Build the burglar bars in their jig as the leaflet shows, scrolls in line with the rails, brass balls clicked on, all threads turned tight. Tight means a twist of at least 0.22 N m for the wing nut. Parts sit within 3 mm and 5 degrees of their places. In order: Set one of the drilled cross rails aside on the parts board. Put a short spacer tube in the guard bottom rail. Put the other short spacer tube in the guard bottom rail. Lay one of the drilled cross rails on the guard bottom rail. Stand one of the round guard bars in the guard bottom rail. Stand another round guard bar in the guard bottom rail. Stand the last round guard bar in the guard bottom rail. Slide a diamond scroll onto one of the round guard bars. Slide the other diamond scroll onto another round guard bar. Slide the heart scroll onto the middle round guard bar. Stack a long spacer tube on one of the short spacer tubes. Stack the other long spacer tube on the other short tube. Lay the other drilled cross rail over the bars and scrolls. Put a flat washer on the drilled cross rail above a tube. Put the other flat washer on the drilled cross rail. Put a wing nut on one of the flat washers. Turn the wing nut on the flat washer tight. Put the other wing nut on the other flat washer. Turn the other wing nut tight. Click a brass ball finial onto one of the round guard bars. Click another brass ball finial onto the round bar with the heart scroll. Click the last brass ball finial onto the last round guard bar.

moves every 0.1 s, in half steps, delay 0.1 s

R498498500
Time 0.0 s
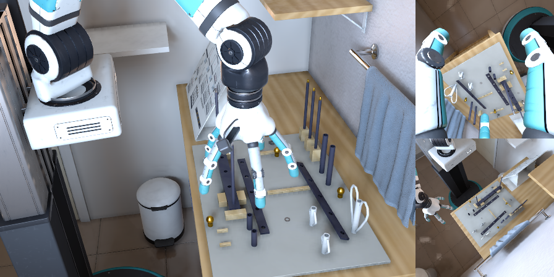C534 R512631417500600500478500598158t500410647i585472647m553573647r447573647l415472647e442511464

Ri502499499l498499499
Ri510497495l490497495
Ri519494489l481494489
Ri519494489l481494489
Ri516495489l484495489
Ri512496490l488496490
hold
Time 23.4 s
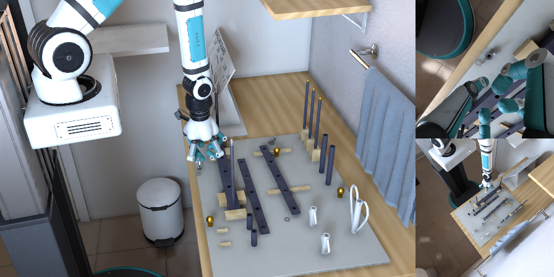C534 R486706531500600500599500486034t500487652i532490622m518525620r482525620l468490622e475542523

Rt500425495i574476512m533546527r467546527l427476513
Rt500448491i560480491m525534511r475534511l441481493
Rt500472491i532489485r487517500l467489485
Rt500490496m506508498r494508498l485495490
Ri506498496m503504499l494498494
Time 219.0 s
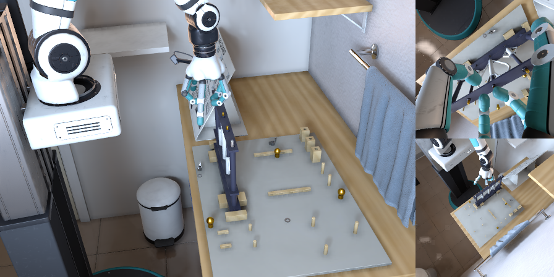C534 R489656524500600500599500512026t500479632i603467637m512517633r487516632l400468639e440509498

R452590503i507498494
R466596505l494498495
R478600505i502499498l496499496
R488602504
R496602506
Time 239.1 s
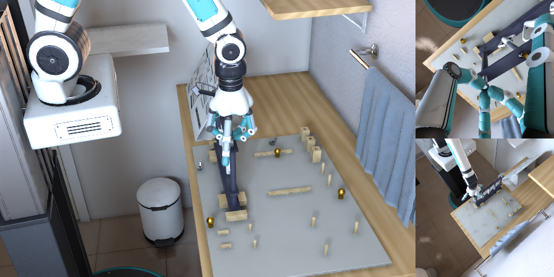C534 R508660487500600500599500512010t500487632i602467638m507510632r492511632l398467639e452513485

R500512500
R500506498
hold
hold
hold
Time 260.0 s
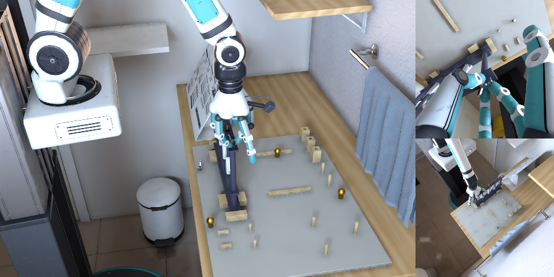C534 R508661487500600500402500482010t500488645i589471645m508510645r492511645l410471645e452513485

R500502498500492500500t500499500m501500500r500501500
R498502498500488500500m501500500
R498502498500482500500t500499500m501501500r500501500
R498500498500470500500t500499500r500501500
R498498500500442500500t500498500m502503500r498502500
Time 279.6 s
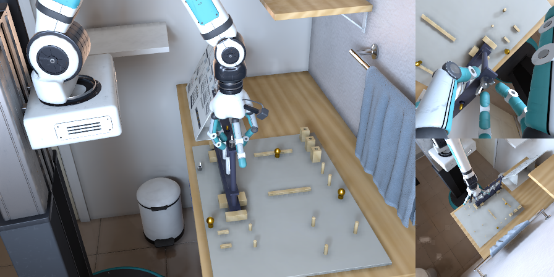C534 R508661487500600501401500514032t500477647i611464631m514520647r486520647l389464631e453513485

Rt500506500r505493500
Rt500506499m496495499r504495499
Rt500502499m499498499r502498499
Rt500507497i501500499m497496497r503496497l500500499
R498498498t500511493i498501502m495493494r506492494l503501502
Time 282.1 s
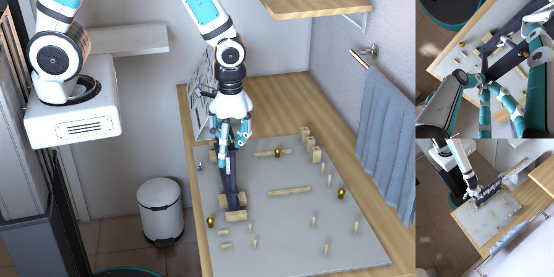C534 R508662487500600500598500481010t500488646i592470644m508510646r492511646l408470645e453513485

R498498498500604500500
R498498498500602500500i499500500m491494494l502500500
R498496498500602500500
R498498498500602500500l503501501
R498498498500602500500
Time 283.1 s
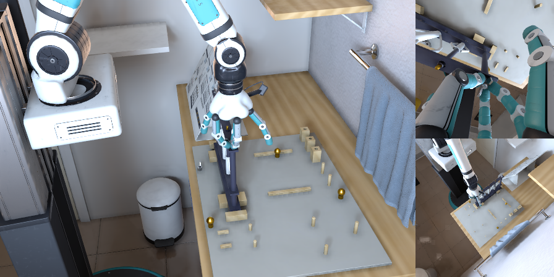C534 R508662487500600500445500416010t500488646i589471645m507510645r492511646l411471645e453513485

R498498498500602500500
R498496500500602500500
R498496498500590500500
R498498498500550500500
hold
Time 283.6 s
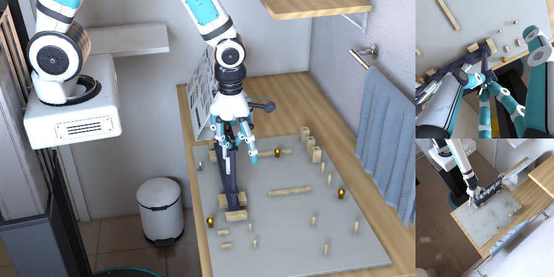C534 R508662487500600500402500482010t500488646i589471645m507510645r491511646l411471645e453513485

R498496500500502500500
hold
hold
R498498498500496500500t500508496m495496497r504493496
R498498498500494500500t500502499m499499499r501498499
R498496500500492500500t500499500m500501500r500501500
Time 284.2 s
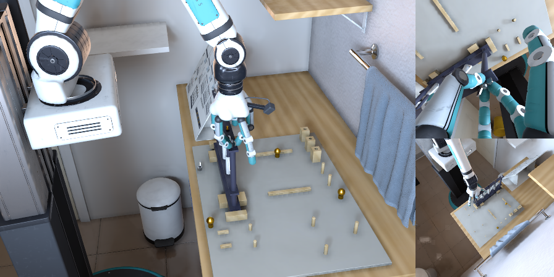C534 R508662487500600500402500481010t500487646i589471645m507511645r491511646l411471645e453513485

R498498500500488500500m500501500
R498498498500482500500t500499499m500501499r499501499
R498498498500470500500m501501499
R498498498500440500500t500496500i502500499m503503500r497503500l498499499
R498498498500412500500t500491500i510497495m505506501r496506501l490497494
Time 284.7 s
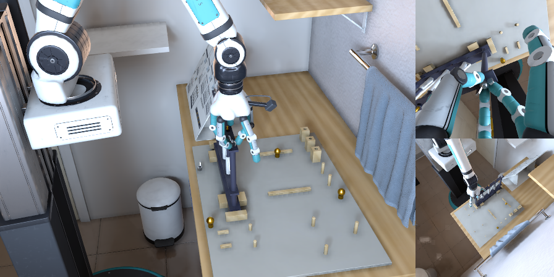C534 R508662487500600500408500460015t500485646i589471645m508512645r490512646l411471645e453513485

R498498498502400500500t500487500i513496492m507509501r494509501l484495491
R498498500502398500500i516495490m506508501r495508501l486495491
R498498498500398498500t500494501i515495490m505506501l489496493
R498498498500398498500i511496492r498503500l491497493
R498498498500398500500i507498494r499502500l493498494
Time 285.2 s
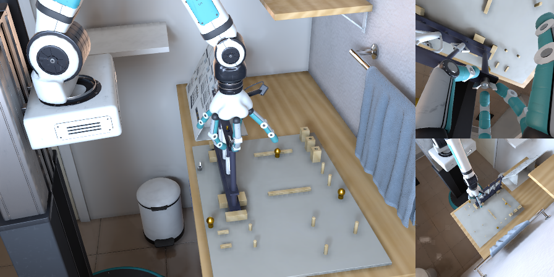C534 R508662487500600500480500402039t500472646i608465634m516522646r484522647l393465635e453513485

R498500498500396500500l496499496
R498500498500396500500l498499498
R498498498500398500500l498499498
R498498500500398500500
R498498500500398500500l497499497
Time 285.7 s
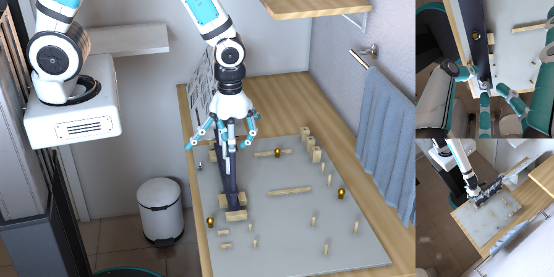C534 R508662487500600500571500429041t500471647i612464629m517523647r483523647l390464632e453513485

R498498498500398500500
R498498498500398500500
R498498498500398500500
R500500498500396500500
R500500498500396500500
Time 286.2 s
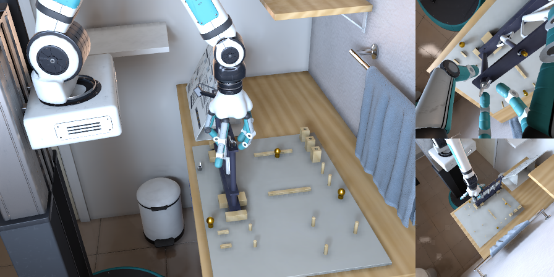C534 R508662487500600500598500519041t500471647i612464629m517523647r483523647l389464631e453513485

R498498498500398500500
R498498498500398500500
R498498498500398500500
R498498498500398500500
R498498500500398500500
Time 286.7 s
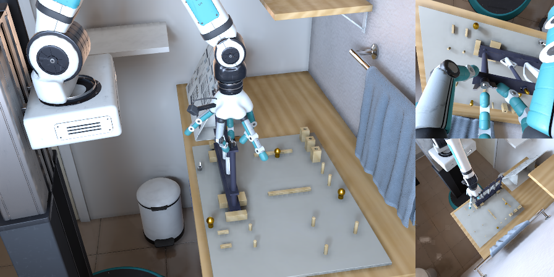C534 R508662487500600500538500592041t500471647i612464629m517523647r483523647l389464631e453513485

R498498500500396500500
R498498498500396500500
R498500498500398498500
R498500498502398498500
R498498498500398500500
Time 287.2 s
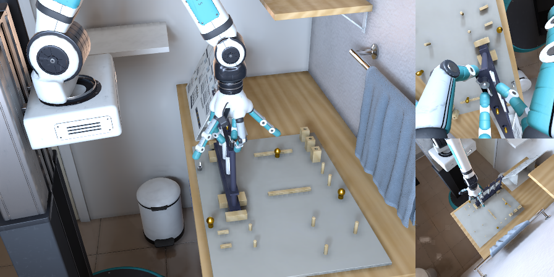C534 R508662487500600500444500583041t500471647i612464629m517523647r484523647l389464631e453513485

R498498498500398500500
R498498498500398500500
R498498498500424500500
R498498498500466500500
hold
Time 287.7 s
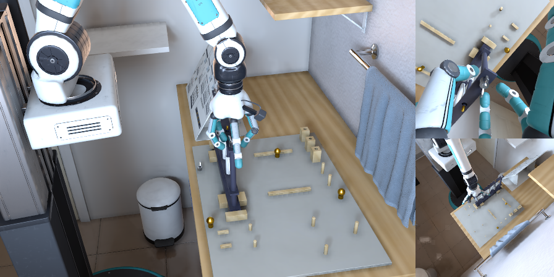C534 R508662487500600500401500514041t500471647i612464629m517523647r484523647l389464631e453513485

hold
Rt500503500m499498500r501498500
Rt500506500m497496500r503495500
Rt500509500m495493500r505493500
Rt500511500m493491500r507491500
Rt500512500m493490500r507490500
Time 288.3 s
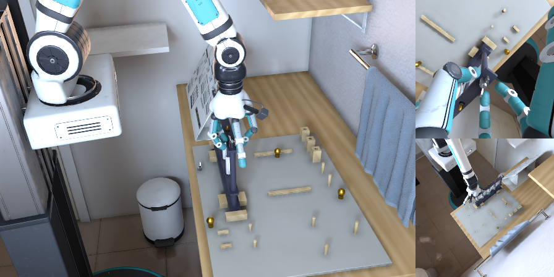C534 R508662487500600500401500514029t500478647i612464629m514518647r487518647l389464631e453513485

Rt500503498i500500501m498498498r502497498l499500499
Rt500508494i497501503m495494495r505492494l501500501
Rt500518488i495501505m491488490r510485489l504501503
R500498500500506500500i494502505m491488492l506502505
R498498500500524500500i494502505r506488494l507502506
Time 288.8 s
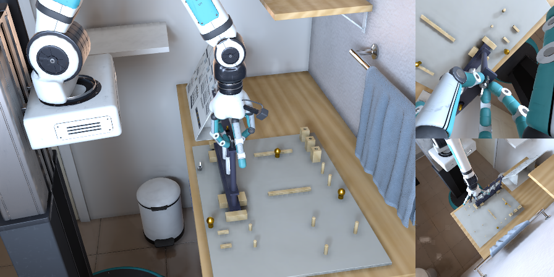C534 R508662487500600500401500514010t500487644i610464632m507510644r494512644l392465633e453513485

R498498498500548498500i494502505l506502505
R498498498500576500500i494502505m492489493l506502505
R498498500500596500500t500516490i494502504m492488492r506487492
R498498500500604500500t500518488i495502504m491487491r507486491
R498498498500606500500i497501502
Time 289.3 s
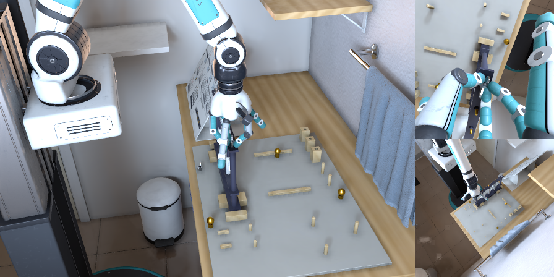C534 R508662487500600500430500571010t500487645i601467639m507510644r494512645l400467640e453513485

R498498498500604500500i496501502
R500498498500604500500i499500500
R498498498500606500500
R498498498500606500500
R498498498500604500500
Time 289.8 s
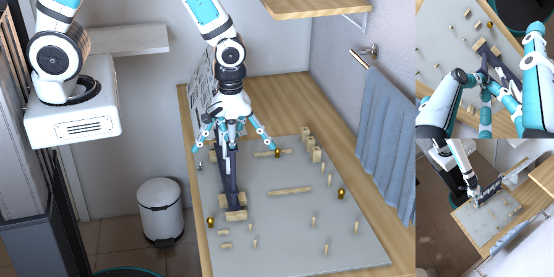C534 R508662487500600500523500597009t500487645i594469644m507510644r494512645l400467640e453513485

R498498498500604500500
R498498498500606500500
R498498498500606500500
R498498498500604500500
R498498498500604500500
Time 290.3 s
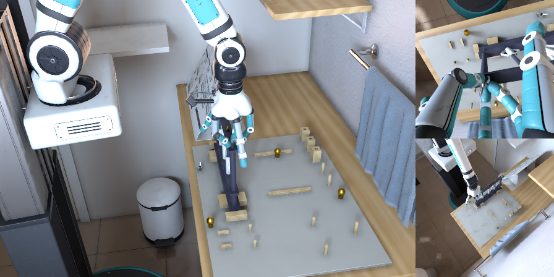C534 R508662487500600500594500533009t500487645i594469644m507510644r494512645l400467640e453513485

R498498498502606500500
R498498498502606500500
R498498498500604500500r506486492
R498500498500604500500
R496498498500606500500
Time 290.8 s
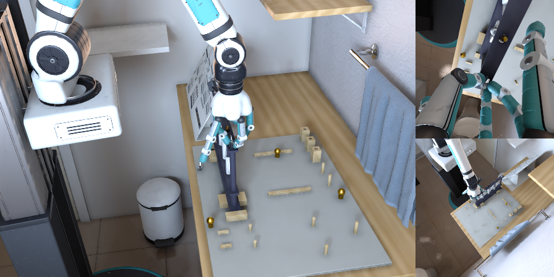C534 R508662487500600500579500439010t500487645i594469644m508510645r495512645l400467640e453513485

R496498498500600500500t501519488r503485492
R496500498500580500500
R496498498500562500500
R496498498500554500500t501518488r501484492
R496500498500554500500
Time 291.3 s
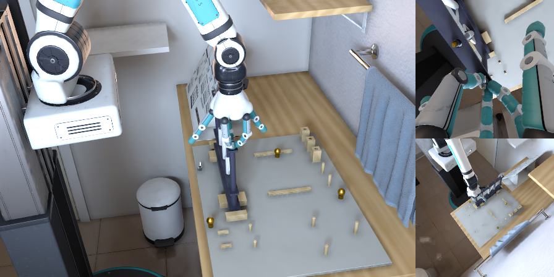C534 R508662487500600500513500401009t500487645i594469644m508508644r497513645l400467640e453513485

R496498498500554500500
R496498500500554500500t501518488r500483492
R498498500500554500500t501518488m489490491r499483492
R496498500500552500500t501518488r499482492
R496498500500552500500t502519488
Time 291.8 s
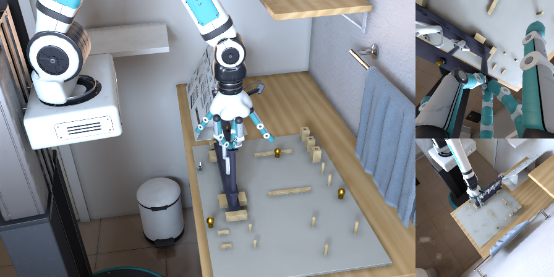C534 R508662487500600500463500407009t500487645i594469644m508509644r497513645l400467640e453513485

R496498500500554500500t502518488r498482492
R496498500500554500500t502519488
R496498500500554500500t502519488r497481492
R498498500500554500500t502519488m488490491
R498498500500550500500t502519487m488490490r496481492
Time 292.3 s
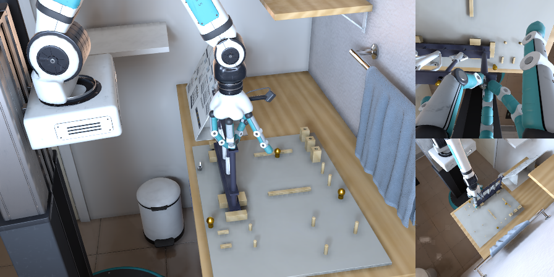C534 R508662486500600500423500436009t500487645i594469644m509508644r497513645l400467640e453513485

R498498500500530500500t502519487
Rt502519487
Rt502519487
Rt503519487r495480491
Rt502514492i504499498m491493494r501488495
R498500502t500504498i501500499m497498499r499496499
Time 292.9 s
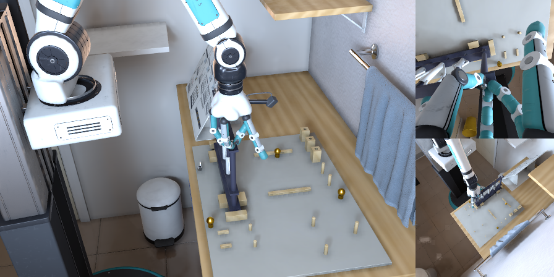C534 R508662486500600500413500450009t500487645i595469643m509508644r497513645l400467640e453513485

Rt500499500i499500500m500501500r499500500
Ri499500501r499500500
R498498500500496500500t500499500i497501502m500500499r498500500
R498488500500476500500t500499500m500501499r497500500
R498478500502454500500t500496500i502499499m501503500r494502500l498499498
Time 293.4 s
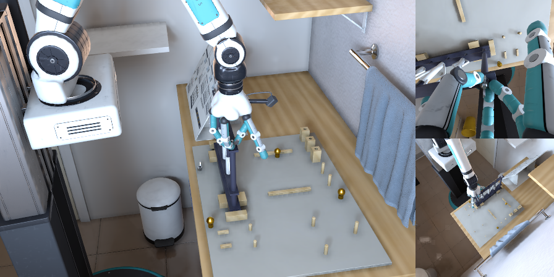C534 R508661487500600500417500444014t500485646i593470644m511510645r497516645l400467640e452513485

R496468500502442500500t500492500i510497493m503507501r491505500l494498495
R494464502500440500500i509497494m503508502r489506501l493498494
R486458514500444500500i512496491r492504501l490497492
R473458531500446500500t500498501i509497493m501504501r496501501l492498493
R453470553500444500500t500499501i512496490l493498495
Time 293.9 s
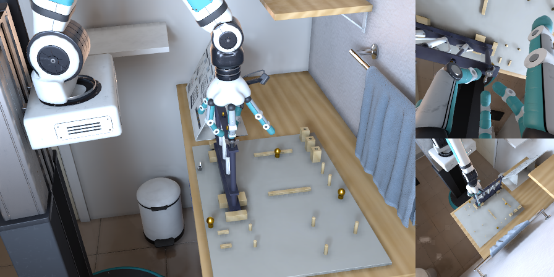C534 R505651491500600500458500409031t500477646i604466637m514518646r486520646l391465633e442508486

R442484572500440500500
R438498580500442500500
R436510582500444500500i503499497m500501500
R436520580502446502500l499500499
R438524580502448502500
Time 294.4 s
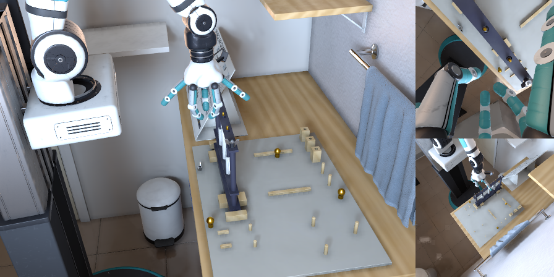C534 R488651512500600499512499401032t500476647i612464630m514519646r486520646l388464630e432506491

R440530580502450500500
R442536578502450500500
R444544575502450502500
R448550575502450502500
R454556573502448500500
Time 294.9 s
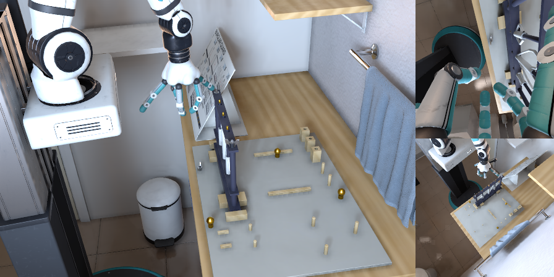C534 R473662534500600499558499418032t500476647i613463629m514519646r486520646l387464629e437509504

R458564567502448500500
R466576559502448502500
R477586549502448502500
R499594530502452500500
R516598510502460500500
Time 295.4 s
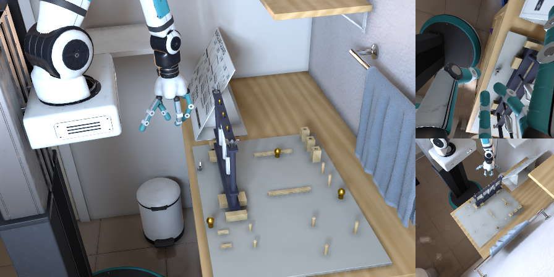C534 R466684549500600499590499456032t500476647i613463629m514519646r486520646l387464629e448523527

R534592487502470500500
R547584467502480500500
R555572453
R555562451502500500500
R543548459502508500500
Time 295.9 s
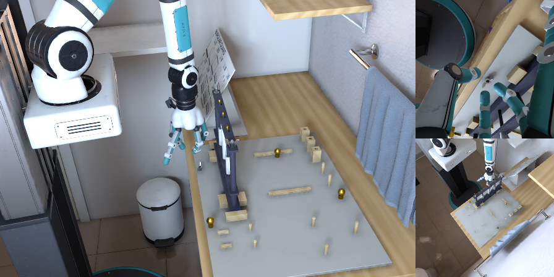C534 R479707541500600500596500471032t500476647i613463629m514519646r486520646l387464629e469543532

R529532469502512498500
R512514484
R502502494500502500500
hold
hold
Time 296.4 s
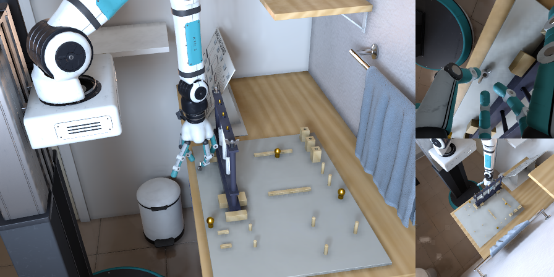C534 R483711537500600500594500465032t500476647i613463629m514519646r486520646l387464629e474547530

Rm501500500
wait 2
R498516500500498500500t500503500m499499501r500499501
R500532502500494500500t500506499m497496500r502496500
R500534500t500509500m495493500r505493500
R498526498t500505500m496495500r506491500
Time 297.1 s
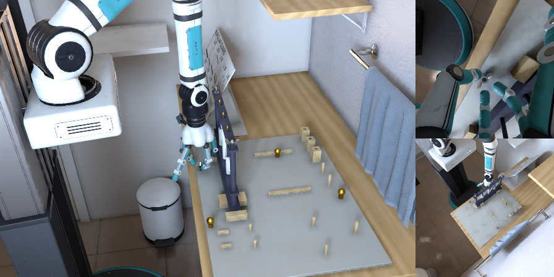C534 R483717537500600500595500468024t500482646i613463629m512516647r487517647l387464629e476552532

R498514498t500505500m497496500r503496500
Rt500504500m497496500r503496500
Rt500504498m498498498r501499498l500500501
Rt500506496i496501503m497497497r503497497l503501503
Ri495502505l504501504
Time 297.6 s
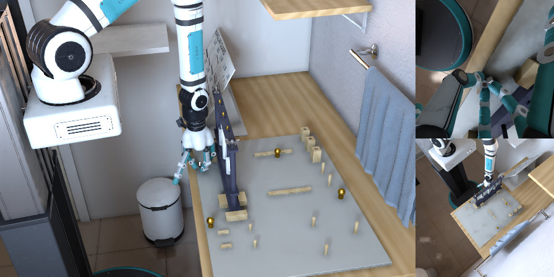C534 R482719537500600500595500468013t500485647i612464630m508511646r491512646l387464629e477554533

Rt500505497i494502505l506502505
Rt500506497i494502505l506502505
Rt500507497i496501503m498498499r502497499
R500496498502498500500t500508496i495502504m498497498r503496498l506502505
R500484498502490500500i494502504m497496498l506502504
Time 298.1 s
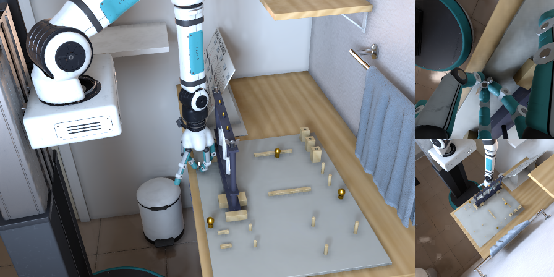C534 R482719537500600500595500469011t500487646i605466636m508511645r492511646l395466636e477554532

R496470498500480500500t500508496i494502504m496495497r504494496l506502504
R484454500500462500500i495502503m495494496r505493495
R472442503500444500500t500509495i494502503r505492495l505502503
R466434505500436500500i493502504m494493495l507502504
R460428507500434500500t500510494i494502504r506492495
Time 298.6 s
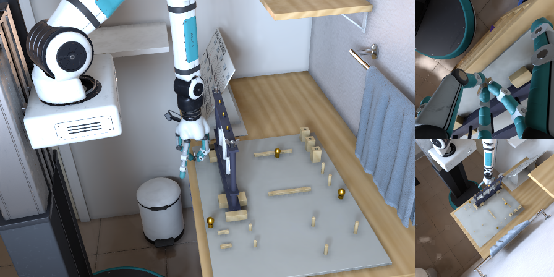C534 R478706538500600500600500509010t500487646i596469641m508510645r492511645l403469641e469542531

R458424509500432500500i495501503m494493495l506502503
R458420511500432502500i496501502l505501502
R462416515502434502500l504501502
R466412519502432502500
R475412521500432500500
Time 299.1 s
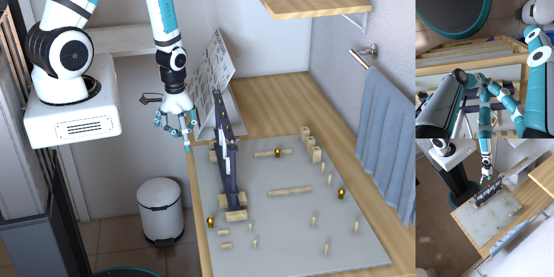C534 R467683543500600501574499567010t500487646i590471645m508510645r492511645l410471645e450522523

R485412522500432500500
R497414524498432500500
R509416526498432500500i499500501r506492494
R523424527500432500500
R533432527500434502500
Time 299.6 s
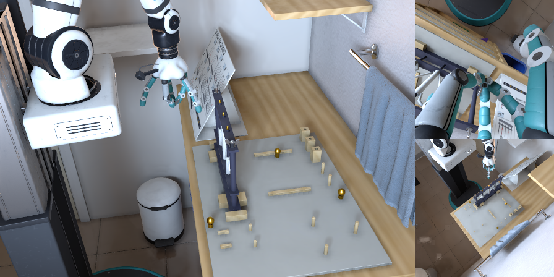C534 R468660550501600500517500599010t500487646i590470645m508510645r492511645l411471645e434510509

R541442527500434502500
R545452527500432500500
R549466523500432498500
R549474519500432500500i500500499m493493495
R546484517500432500500
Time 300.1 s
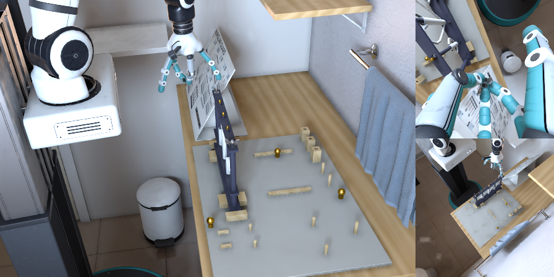C534 R480648557500600500454500589010t500487646i589471646m508510645r492511645l411471645e434509507

R542490515500432498500
R536496511500432498500
R532500509500432500500
R530506507502434500500
R526510505502434500500
